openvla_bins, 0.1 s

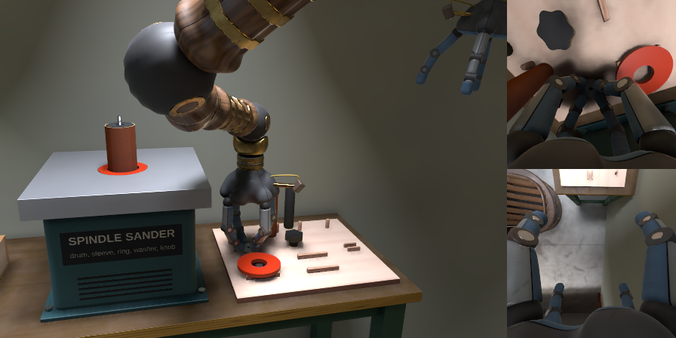R 492 -187 969, -13 95 29, 51 -19 84, 195, tips 0 -110 179, 109 0 179, 0 109 179, -109 0 179. L -10 168 1003, -2 96 29, 58 25 -78, 26, tips 0 20 180, 25 0 180, 0 -25 180, -23 0 180. Base. Camera 475, 2 -96 -29

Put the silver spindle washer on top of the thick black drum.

128 128 128 128 128 128 255 128 128 128 128 128 128 128 128 128 128 128 128 128 127 128 128 128 128 14 128 128 128 128 128 128 128 128 128 128 128 128 128 128 128
